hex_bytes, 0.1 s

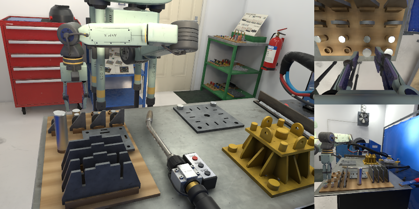R -265 362 771, 0 100 0, -93 0 -36, 43. Base. Camera 432, 3 40 91, 100 -8 0

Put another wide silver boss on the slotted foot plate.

7FF7FE84A800800800A37800800800
